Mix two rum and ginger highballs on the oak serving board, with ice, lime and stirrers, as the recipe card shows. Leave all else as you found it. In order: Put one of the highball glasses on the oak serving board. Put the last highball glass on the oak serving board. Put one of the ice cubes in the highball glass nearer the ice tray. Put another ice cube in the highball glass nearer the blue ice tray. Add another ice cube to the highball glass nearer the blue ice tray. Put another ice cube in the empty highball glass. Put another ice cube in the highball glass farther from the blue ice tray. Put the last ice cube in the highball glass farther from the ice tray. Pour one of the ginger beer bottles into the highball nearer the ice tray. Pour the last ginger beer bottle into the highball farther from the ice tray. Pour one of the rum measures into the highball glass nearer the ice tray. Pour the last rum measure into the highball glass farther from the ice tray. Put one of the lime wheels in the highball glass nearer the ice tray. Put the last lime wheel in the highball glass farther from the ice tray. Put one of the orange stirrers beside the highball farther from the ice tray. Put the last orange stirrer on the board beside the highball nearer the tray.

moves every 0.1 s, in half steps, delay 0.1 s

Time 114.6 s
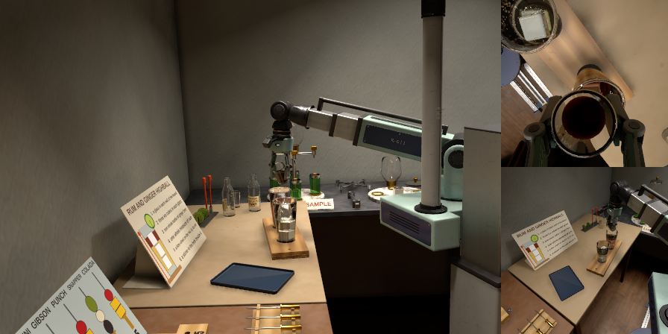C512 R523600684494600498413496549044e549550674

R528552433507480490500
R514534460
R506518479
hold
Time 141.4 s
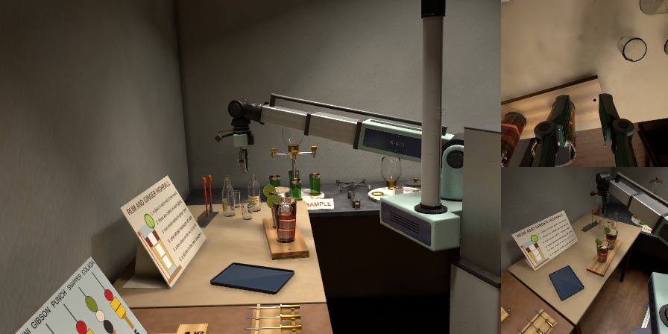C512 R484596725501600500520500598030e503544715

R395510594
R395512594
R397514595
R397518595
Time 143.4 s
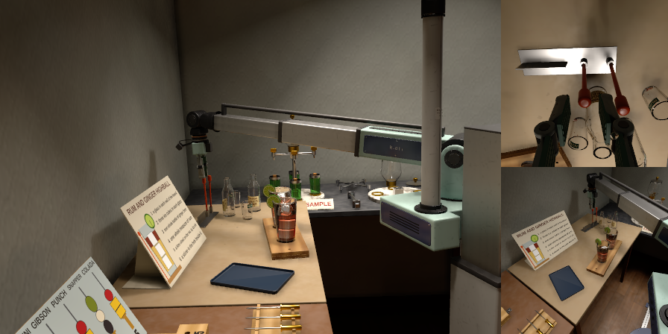C512 R444612762504600496520504598030e463557751

R501534498
hold
R500506500
R500502500500500500482
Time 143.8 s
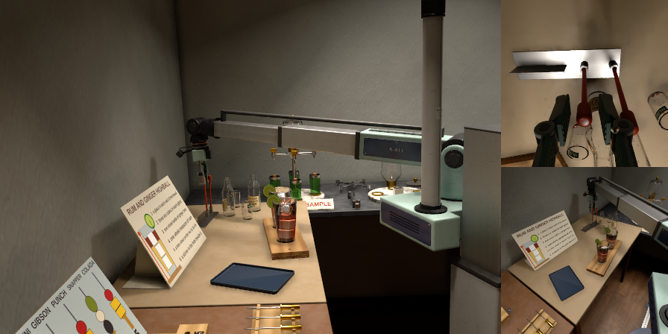C512 R444616762504600495520504598030e463561751

hold
hold
hold
hold
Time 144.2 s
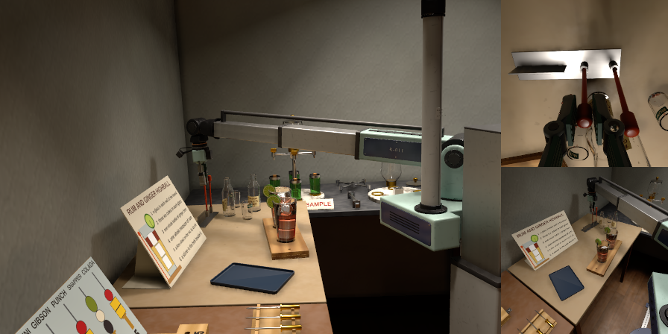C512 R444616762504600495520504598014e463561751

hold
R499480502
R500456500
R507434492
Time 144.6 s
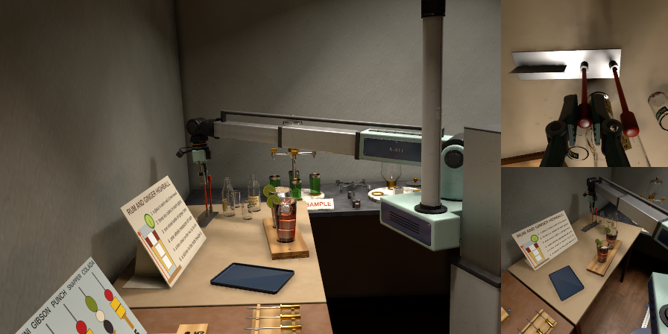C512 R444615762504600495520504598014e463559751

R517424476
R540430447
R562444422501500502500
R583460408
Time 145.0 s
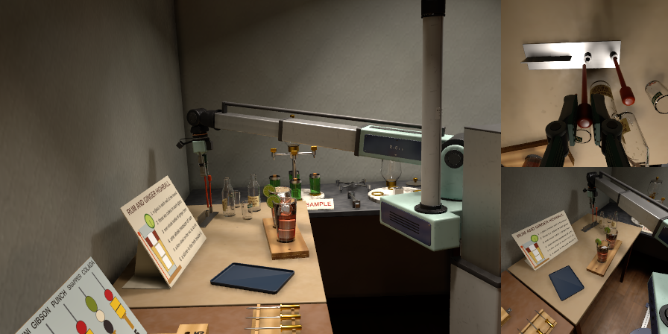C512 R448604757504600495520504598014e468549745

R600474402503500503500
R607484406
R614490410
R618494416502500501500
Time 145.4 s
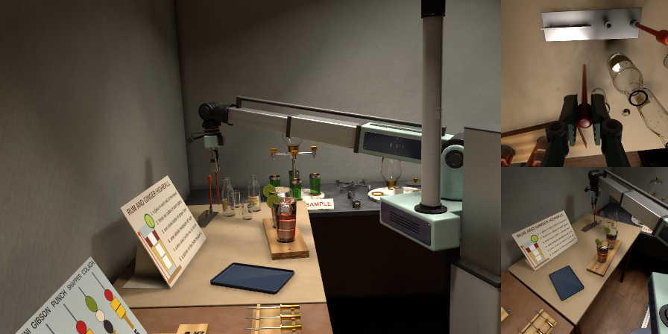C512 R463599742502600497520503598014e486546729

R624500424502500501500
R628502431
R633506439502500501500
R634508448502500501500
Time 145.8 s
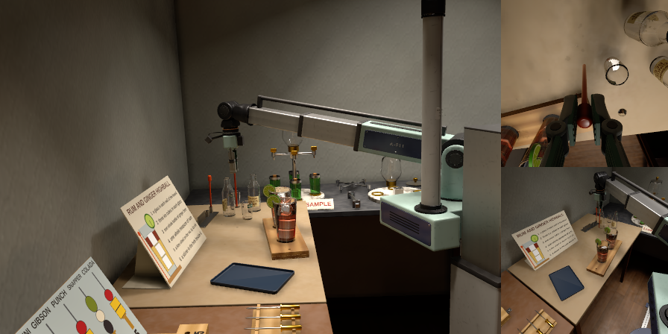C512 R483599729501600498520502598014e506546717

R636512454502500501500
R636514463502500501500
R631518472502500501500
R610522480
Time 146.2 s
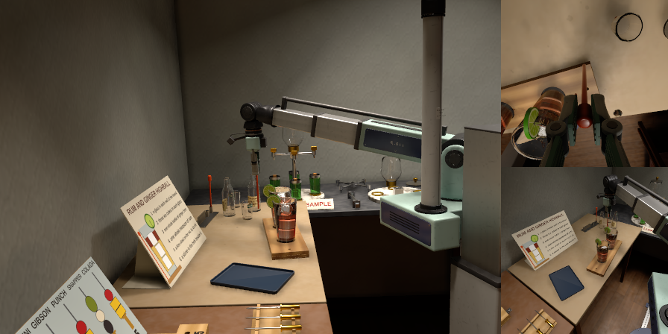C512 R505601722501600499520500598014e528549709

R584522489
R550516494500500500500
R525510499
hold
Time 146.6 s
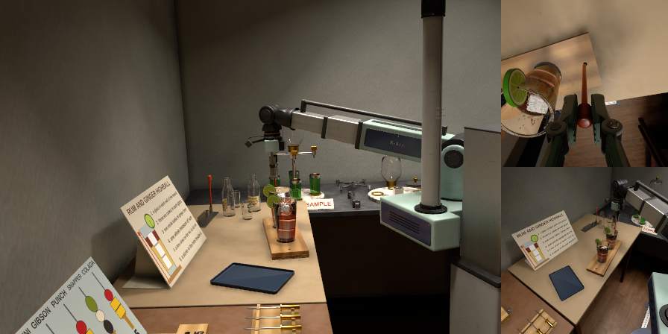C512 R518604720500600500520500598014e539551707

R502502501
R500500500
hold
R500502500
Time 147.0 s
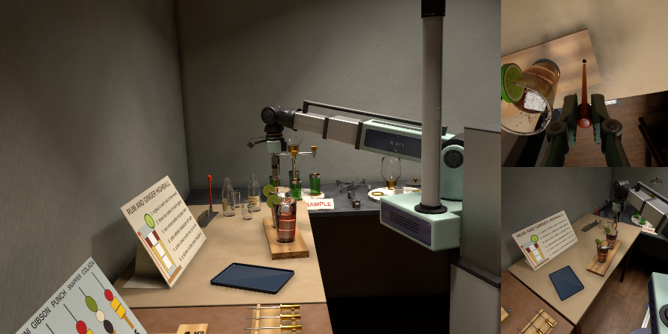C512 R518604720500600500520500598014e539552707

R500514500
R500528500
R500538500
R498538499
